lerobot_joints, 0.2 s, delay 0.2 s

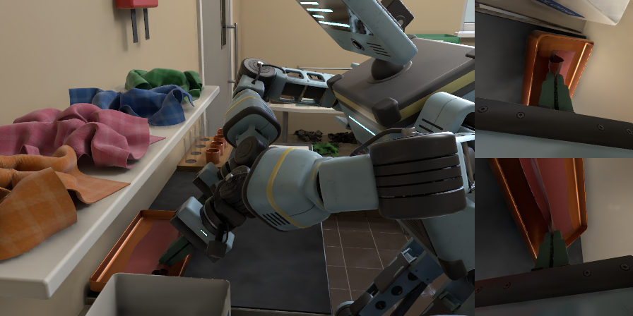R joints 132 -3 -112 91 -121 82 24, 575 48 43, 70 -16 -69, 67 -15 72, 2. L joints -40 132 55 113 47 -43 -14, 615 222 42, 70 -16 -70, 68 -15 72, 2. Torso joints 386. Base. Camera 555 933 498, -10 -94 -34, -99 10 -1
{"right_j1.pos": 132.0, "right_j2.pos": -3.4, "right_j3.pos": -112.3, "right_j4.pos": 90.7, "right_j5.pos": -121.3, "right_j6.pos": 82.2, "right_j7.pos": 24.1, "right_grip.pos": 2, "left_j1.pos": -40.3, "left_j2.pos": 131.6, "left_j3.pos": 54.9, "left_j4.pos": 112.9, "left_j5.pos": 47.4, "left_j6.pos": -43.4, "left_j7.pos": -14.1, "left_grip.pos": 2, "t1.pos": 386.2, "forward.pos": 0.0, "left.pos": 0.0, "turn_left.pos": 0.0}

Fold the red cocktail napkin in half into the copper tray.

{"right_j1.pos": 131.2, "right_j2.pos": -3.4, "right_j3.pos": -112.3, "right_j4.pos": 90.9, "right_j5.pos": -121.3, "right_j6.pos": 82.0, "right_j7.pos": 24.5, "right_grip.pos": 0, "left_j1.pos": -40.8, "left_j2.pos": 131.4, "left_j3.pos": 54.4, "left_j4.pos": 113.5, "left_j5.pos": 46.8, "left_j6.pos": -43.6, "left_j7.pos": -13.7, "left_grip.pos": 4, "t1.pos": 386.2, "forward.pos": 0.0, "left.pos": -0.1, "turn_left.pos": 0.0}
